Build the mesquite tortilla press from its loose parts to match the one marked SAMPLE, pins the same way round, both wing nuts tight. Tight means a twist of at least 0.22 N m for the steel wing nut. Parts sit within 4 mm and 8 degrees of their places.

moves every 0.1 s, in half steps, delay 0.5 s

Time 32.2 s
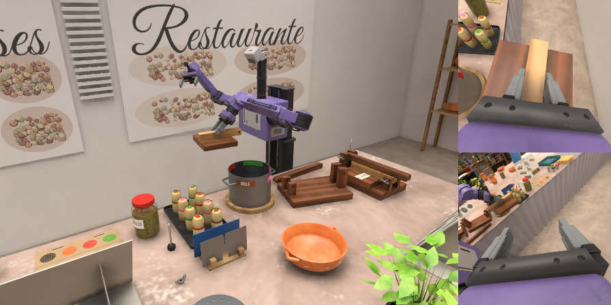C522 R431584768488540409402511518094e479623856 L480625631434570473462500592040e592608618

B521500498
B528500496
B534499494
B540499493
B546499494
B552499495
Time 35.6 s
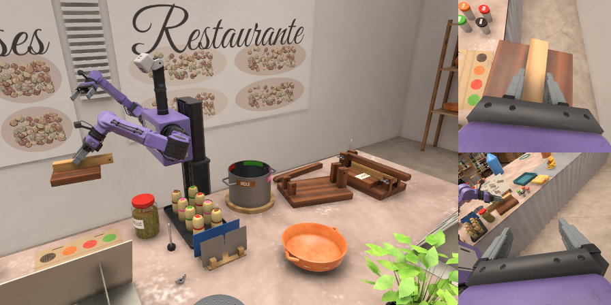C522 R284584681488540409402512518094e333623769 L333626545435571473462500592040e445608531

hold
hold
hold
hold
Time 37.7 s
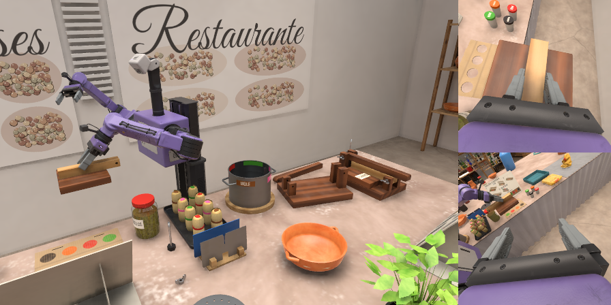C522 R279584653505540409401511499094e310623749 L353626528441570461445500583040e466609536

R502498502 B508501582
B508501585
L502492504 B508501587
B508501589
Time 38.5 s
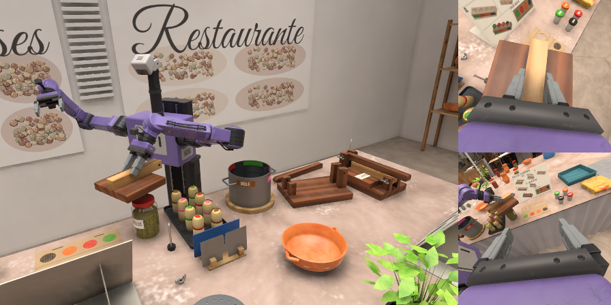C522 R290584596541540418409511460094e282623701 L408626511461570441416500555040e505609560

L500494504 B508501588
B508501586
B508501583
B507501579
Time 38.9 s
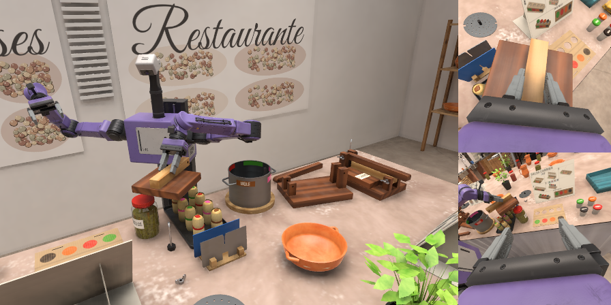C522 R312584560563540433424511436094e274623654 L449626512480570432404500529040e529609591

B507501576
B506501572
B506501567
B506501562
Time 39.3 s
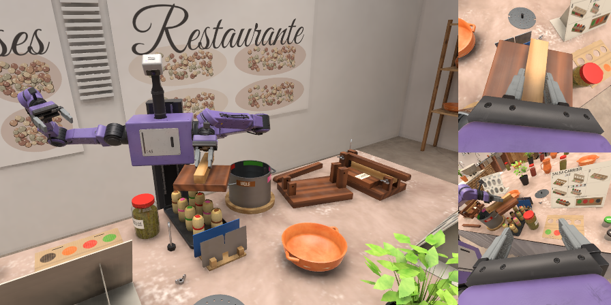C522 R337584536577540451442511419094e277623618 L482626523497570429400500504040e541609619

L496492502 B505500556
B504500551
B504500544
R494498504 B504500538
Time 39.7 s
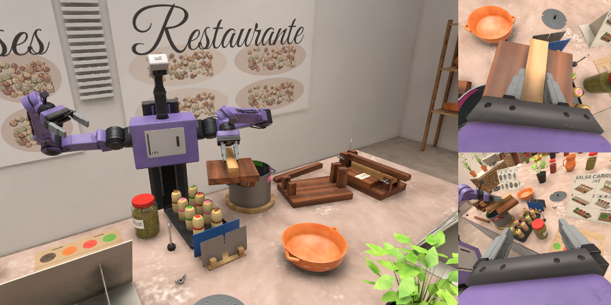C522 R360584522585540466458511410094e285623595 L504626536510570430401500486040e544609639

B503500531
L496494500 B502500525
B501500517
R494498502 L494492500 B500500509
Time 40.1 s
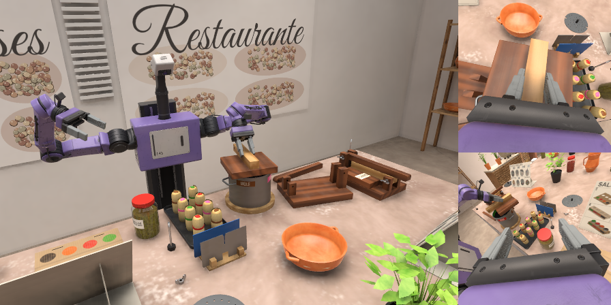C522 R383584513590540481474511404094e298623569 L523626552522570432405500469040e545609663

hold
hold
hold
R498500502
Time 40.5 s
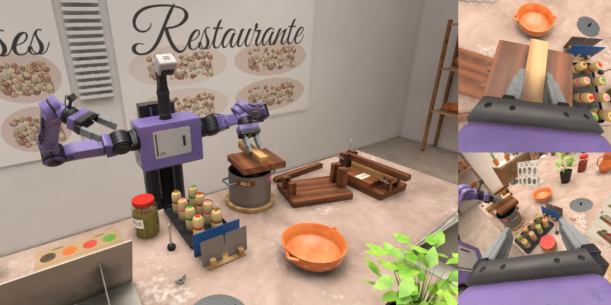C522 R393584511591540488482511402094e305623560 L530626559527570434407500462040e543609671

hold
hold
hold
L496480502
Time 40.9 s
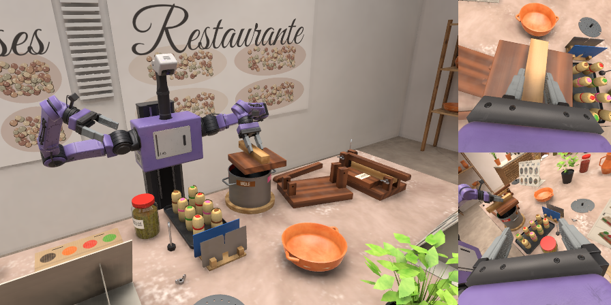C522 R393584511591540488482511402094e305623560 L530625560527570434408500462040e543608672

L498464502
L498432502
L500402502
L514378497498494498500
L531364489498488498500
L556364479496478498500
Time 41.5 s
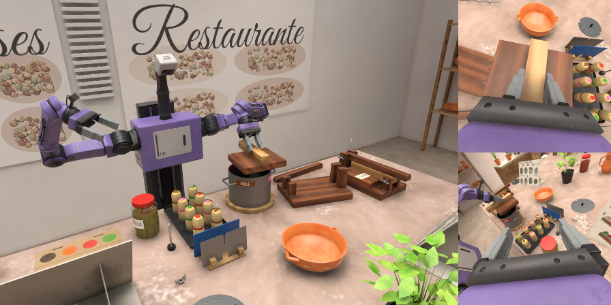C522 R393584511591540488482511402094e305623560 L530624560527571435408500462040e543608671

L578370470496472500500
L593378464496468500500
L601384464498464498500
L608390465498462498500
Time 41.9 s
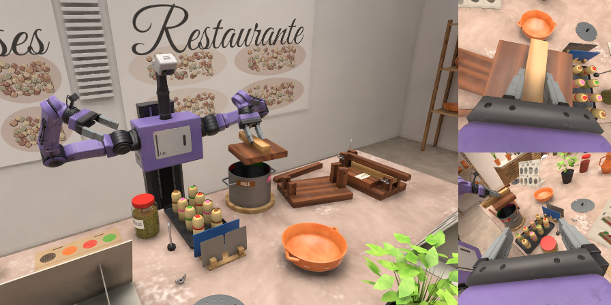C522 R393584511591540488482511402094e305623560 L531612559528571435408501461040e542604669

L612394469498458498500
L618404474496454498500
L623418482498450498500
L624438492498448498500
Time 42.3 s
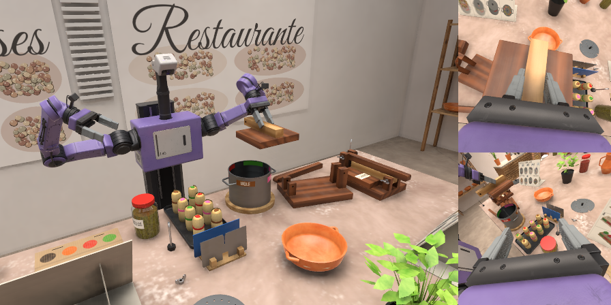C522 R393584511591540488482511402094e305623560 L545591554538571441416500446040e538592659

L620458500498448498500
L613484511498446496500
L606510521498446496500
L595544534500446498500
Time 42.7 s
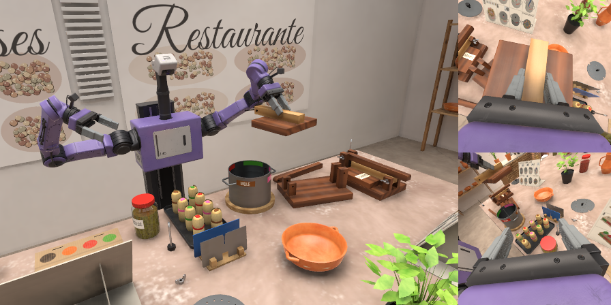C522 R393584511591540488482511402094e305623560 L560579549548571449428500431040e534585651

L586574545500448498500
L575600552500450498500
L565618559500450498500
L551626560500454500500
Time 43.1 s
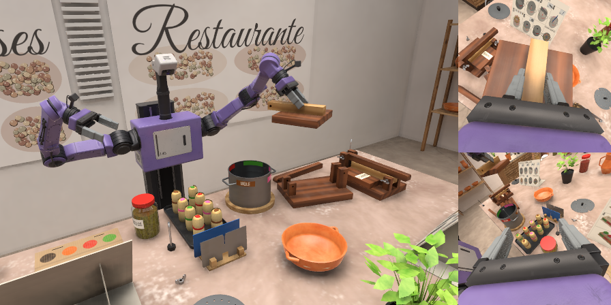C522 R393584511591540488482511402094e305623560 L580574549562571466452500412040e526580636

L537632559500458500500
L525634558500462500500e543552541
L517638559500466500500
L513638559500468500500
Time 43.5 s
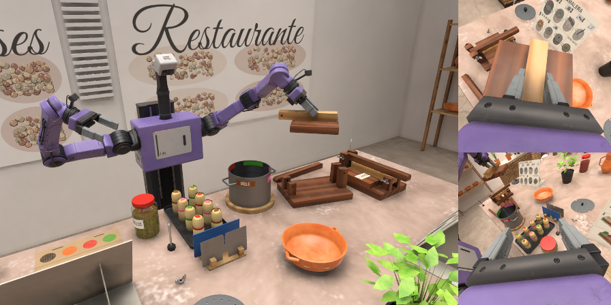C522 R393584511591540488482511402094e305623560 L592585555569570482475499403040e528582636

L511638557500470500500
L509634555500470500500
L506628550500472500500
L503612540500478500500
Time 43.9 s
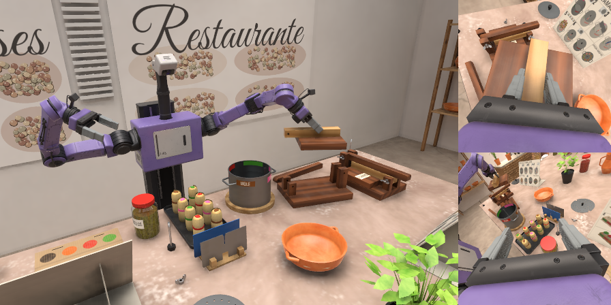C522 R394584511591540488482511402094e305623560 L599606563571570498497499400040e534589641

L500598530500484500500
L498584520
L497574510
L497568506502498500500
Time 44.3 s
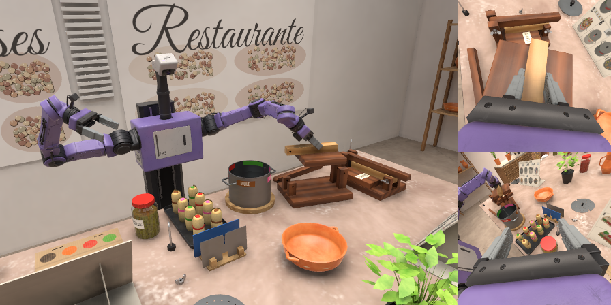C522 R394584511591540488482511402094e305623560 L601628572571570509513499401040e540598647

L496564502
L496554502
L494540500
L494522500
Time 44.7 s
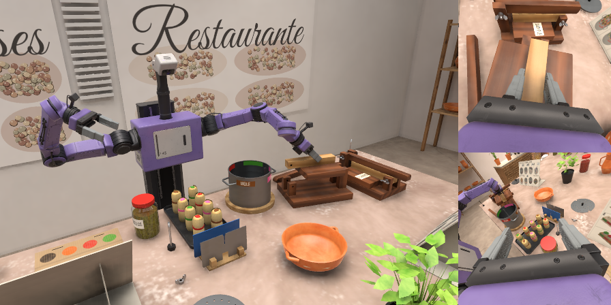C522 R394584511591540488482511402094e305623560 L602644576569571515522499402040e542604649

hold
hold
hold
hold
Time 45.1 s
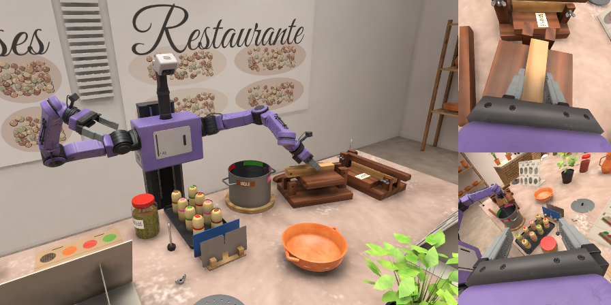C522 R394584511591540488482511402094e305623560 L602655577569571516523500403040e543608649

hold
L500494502
L502498504
hold
L500498504
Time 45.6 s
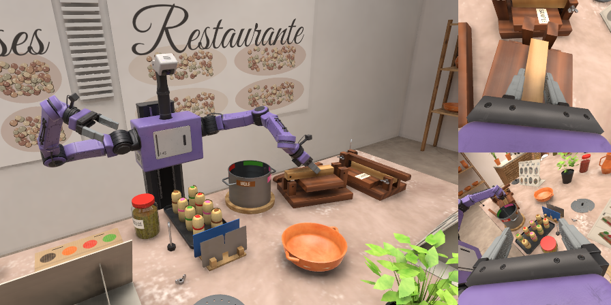C522 R394584511591540488482511402094e305623560 L602658577569571516522500403040e543609649

L498498502
L496502502
L496504500
L496508500
L496508500
L496508500
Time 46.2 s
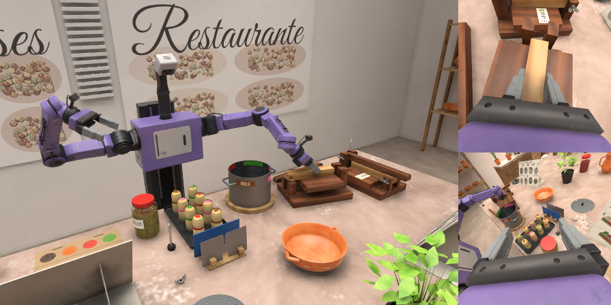C522 R394584511591540488482511402094e305623560 L603658577569571516522500403040e543609649

L496508500
L496508500
L496508500
L496508500
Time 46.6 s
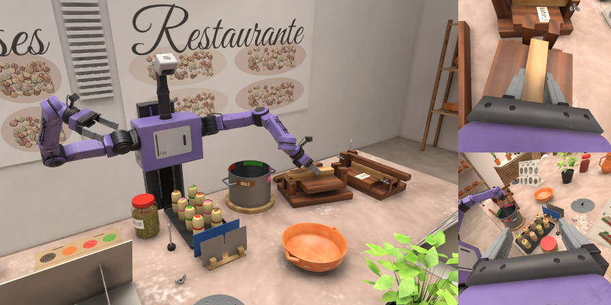C522 R394584511591540488482511402094e305623560 L603660577569571516522500403040e544610649

L496508502
L496508502
L496508502
L496510500
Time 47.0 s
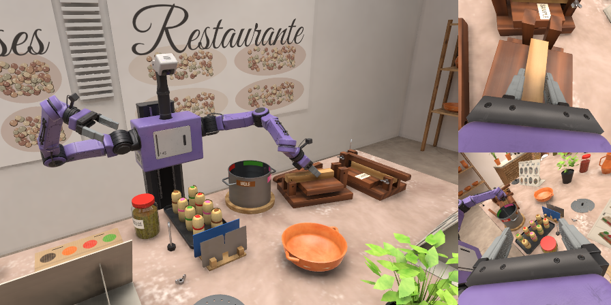C522 R394584511591540488482511402094e305623560 L603663577569571516523500403040e544611649

L496510500
L496508500
L496506500
hold
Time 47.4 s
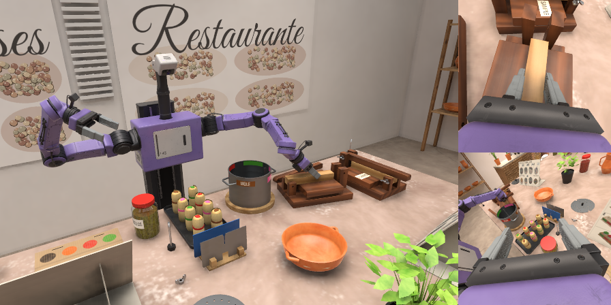C522 R394584511591540488482511402094e305623560 L603665577569571516522500403040e544612649

L496492500
hold
hold
hold
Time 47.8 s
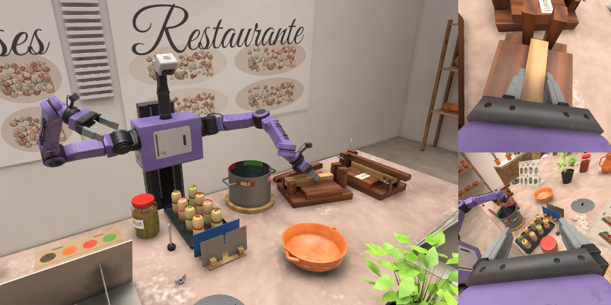C522 R394584511591540488482511402094e305623560 L603668577569571516522500403040e544613648

hold
hold
L498498502500500500530
hold
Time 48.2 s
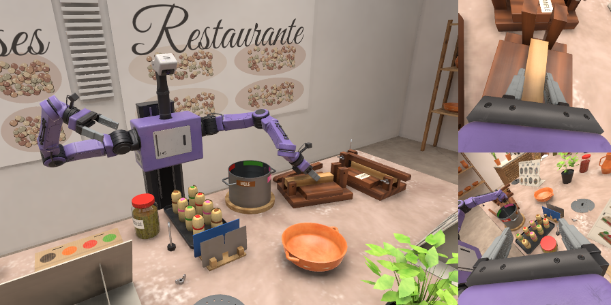C522 R393584511591540488482511402094e305623560 L603668577569571516522500403040e544613648

hold
L500504502
hold
L500492500
L498476500
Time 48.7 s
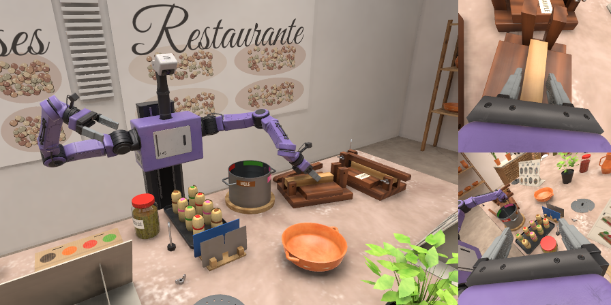C522 R393584511591540488482511402094e305623560 L603667577569571516522500403066e544613649

L498446498
L496418496500502500500
L481408486500514500500
L462410471500528500500
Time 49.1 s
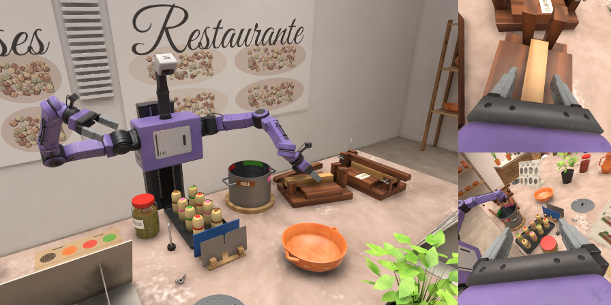C522 R393584511591540488482511402094e305623560 L603667577569571516522500403070e544613649

L442428457500540500500
L432444449500548500500
L423456446500550500500
L419462444500552500500
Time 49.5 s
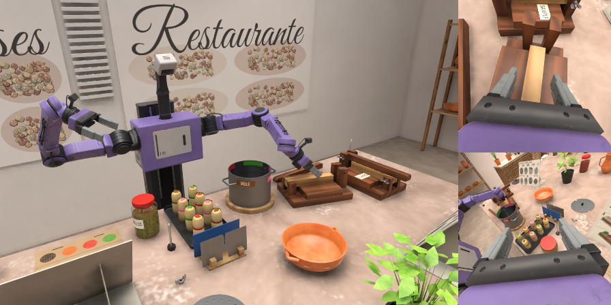C522 R393584511591540488482511402094e305623560 L602660577569571515522500402070e544610649

L413464447500554500500
L410464449500554500500
L406464452500554500500
L404464456500554500500
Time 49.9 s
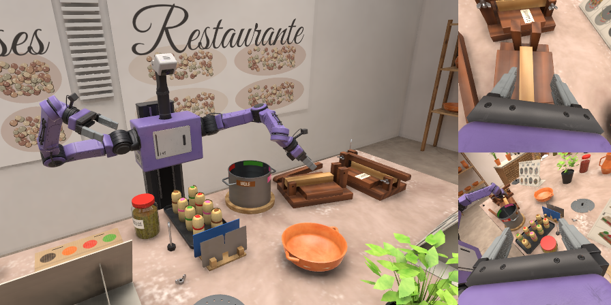C522 R393584511591540488482511402094e305623560 L593648570571571499499500400070e543605654

L400464460500554500500
L397464462500554500500
L393464467500554502500
L389464471500554502500
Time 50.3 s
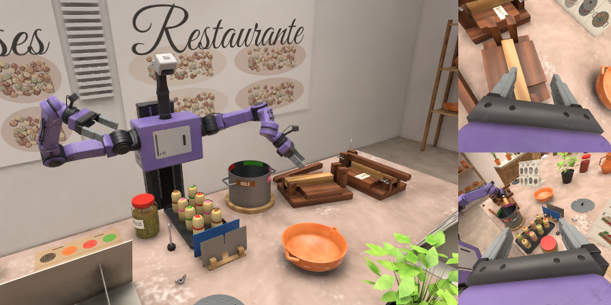C522 R393584511591540488482511402094e305623560 L579642562568571480471500404070e543604657

L386464477500554502500
L384464481500554500500
L382464486500554500500
L381464492500552500500
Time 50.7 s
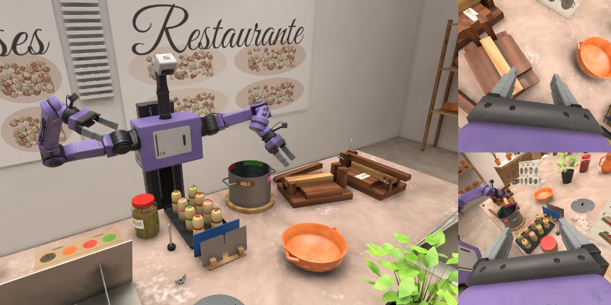C522 R393584511591540488482511402094e305623560 L564637556560571462446500416070e543604660

L387468495500550502500e501504510
L395470497500546502500
L416478499500538502500
L438484499500528500500
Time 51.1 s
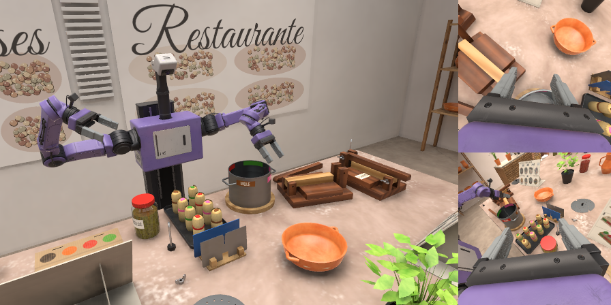C522 R393584511591540488482511402094e305623560 L547631553547571447425500434070e543603662

L462490501
hold
hold
L498500500500502502500
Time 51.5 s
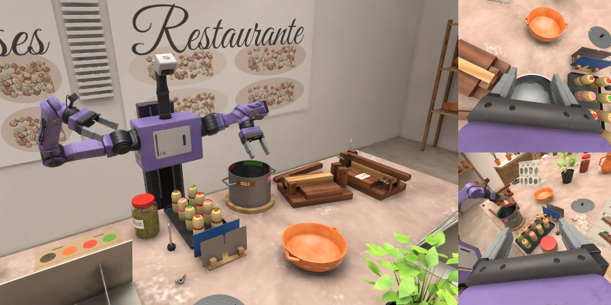C522 R393584511591540488482511402094e305623560 L531627552532571437411500455070e543603664

L500500500
hold
hold
hold
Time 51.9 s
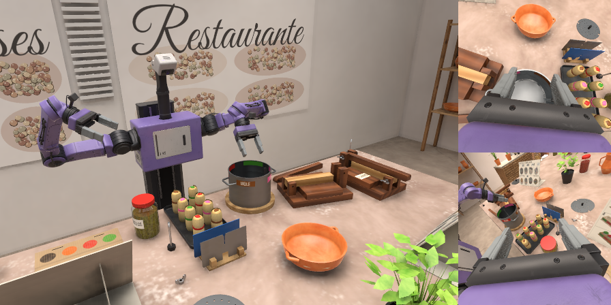C522 R393584511591540488482511402094e305623560 L526626552528571435408500461070e543603664

B500500509
B500500525
L502500502 B500500544
R506498502 B500500553
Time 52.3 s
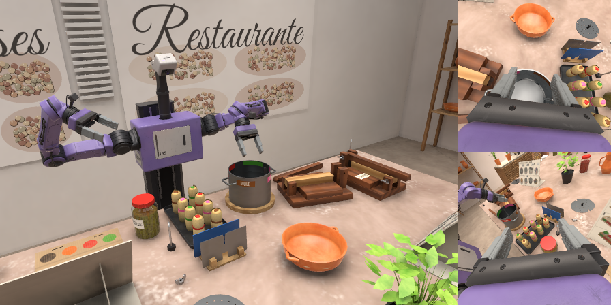C522 R393584511591540488482511402094e305623560 L526626552527571435408500461070e543603664

B500500550
B500500536
B500500517
R494502498 L496498496
hold
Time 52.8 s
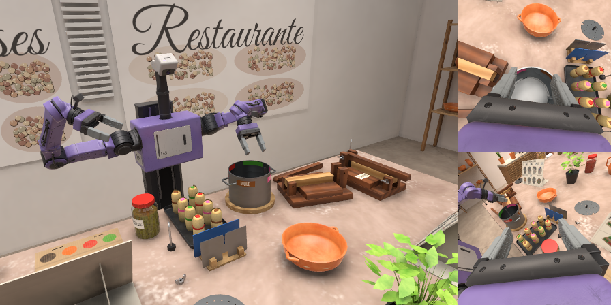C522 R401584510591540494488511401094e310623554 L531625559531571437410500456070e541603672

hold
hold
hold
hold
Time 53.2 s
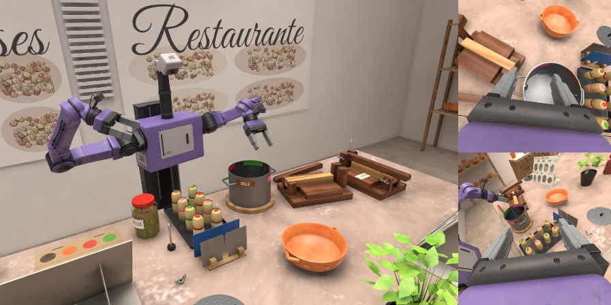C522 R417583510591540504499511401094e321623543 L540626573537571440416499446070e537603686

R500502498
R499510492
R502520480500498500500
R503542460498496500500
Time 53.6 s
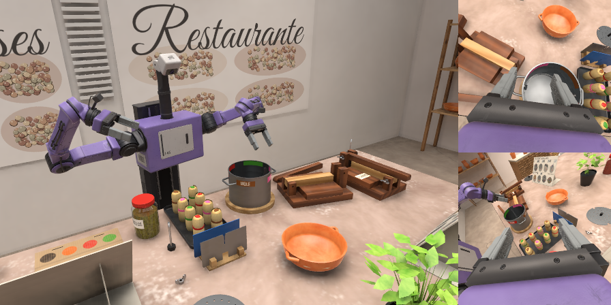C522 R416584510592540503499511401094e320623543 L540625572537571440416500446070e538603685

R503566438498494500500
R503588417496494498500
R504602407496492498500
R508612403496492498500
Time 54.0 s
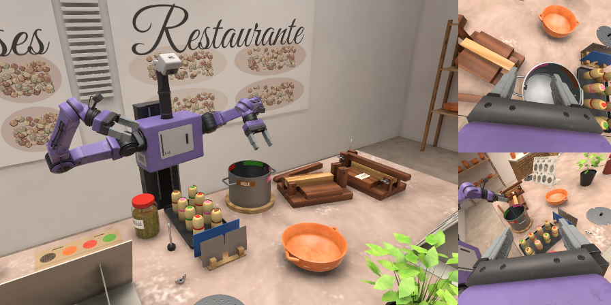C522 R416584509592540503499511401094e320623544 L540625572537571440415500447070e538603685

R510616405496492498500
R513622409496492498500
R513626415496492498489
R516632424496492498500
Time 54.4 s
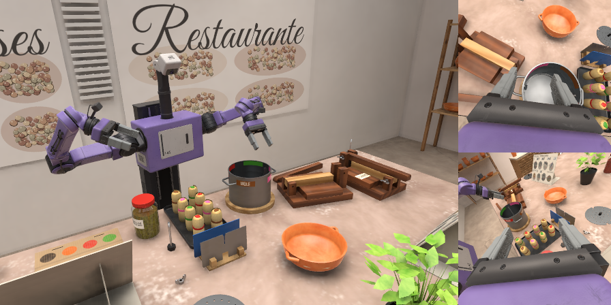C522 R416592502591540505501510401094e320625544 L540625572537571440415500447070e538603685

R519636434494490498484
R522640446494490498500
R523644460494490498491
R524648476494490498500
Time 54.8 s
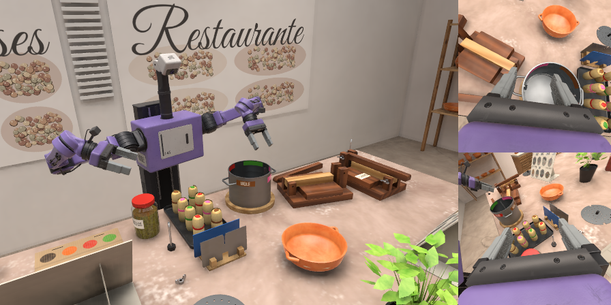C522 R418609488592539509506508401094e321624542 L540625572537571440415500447070e538603685

R525650490494490498495
R526652504494490498500
R527650514494490498500
R532642519496492498500
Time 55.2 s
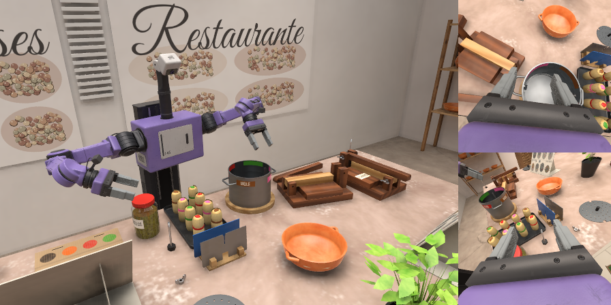C522 R421631476591538514513505401065e326621538 L540625572537571440416500447070e538603685

R534632521496494498500
R538616519
R537596515
R533572511e532518479 Le500500500
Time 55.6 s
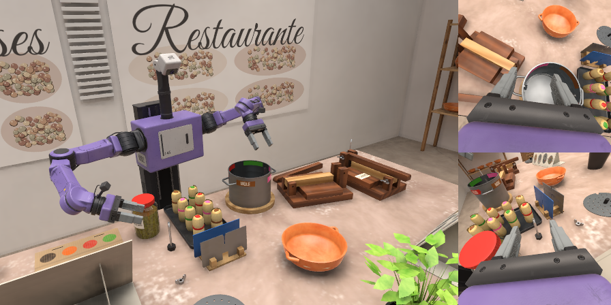C522 R425654475591538518519502402060e331620534 L540625572537571440416500447070e538603685

R525550508e523518484
R514530505500500500500e511514491
Re506508496
hold
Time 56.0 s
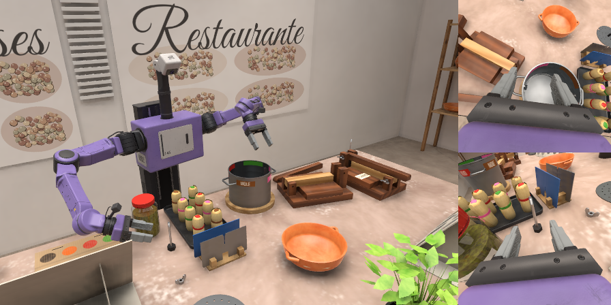C522 R430673478590537521522500402060e337621530 L540625572537571440416500447070e538603685

hold
hold
R504500500500494500500
R510502497500488500500
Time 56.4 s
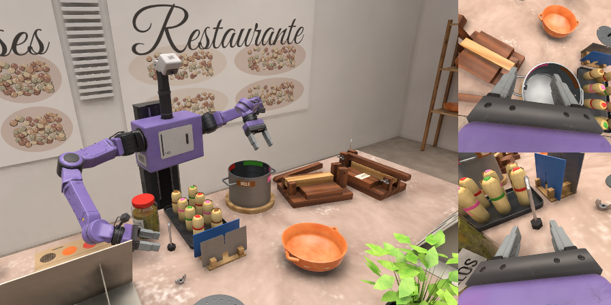C522 R434681479590537521522500402060e339623528 L540626572537571440415500447070e538603685

R518504495498480500500e544512478 Le500498500
R526508496498472500500e562520473
R534514501500474500500e562528475
R543518509500480500500e555528479
R545520514e537528487
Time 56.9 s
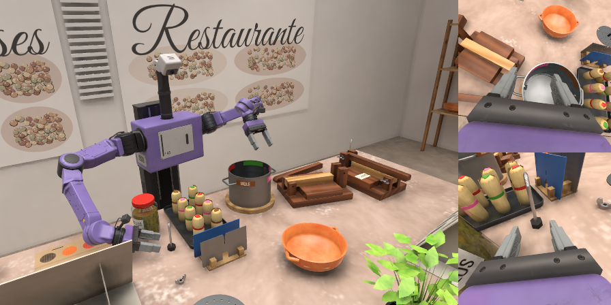C522 R434682479590537521523500403060e340624528 L540625572537571440415500447070e538603685

R545518516e522528494
R539516515
R529512512
R519508508500500500500
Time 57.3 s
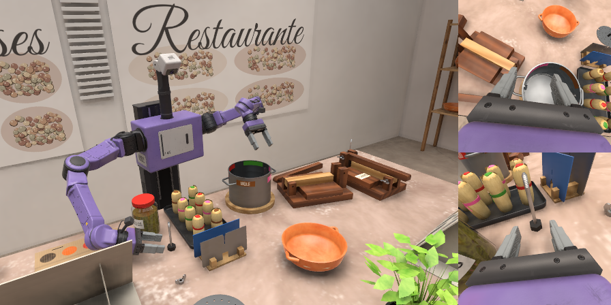C522 R437683478587538531534499406060e348626524 L540625572537571440416500447070e538603685

hold
hold
R502500502500500500460
R500500500500500500460
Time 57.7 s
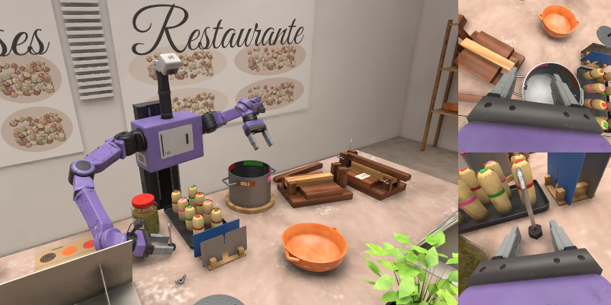C522 R445686480586538536539500408060e353630522 L540625572537571440416500447070e538603685

R500500500500500500460
R500500500500500500490
R500500500500500500490
R500500500500500500490
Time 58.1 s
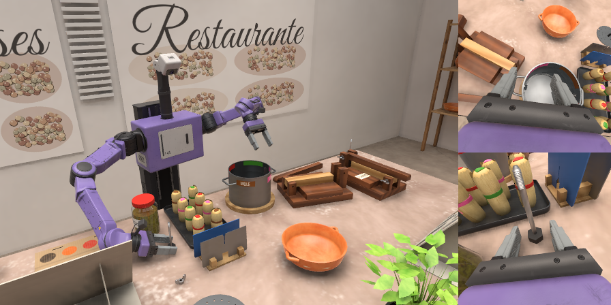C522 R446687481585538536539500408060e353631522 L540625572537571440416500447070e538603685

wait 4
R500486500e492502503
R500470500e483500507
R500436500
R500404500
R500374500
R500356502
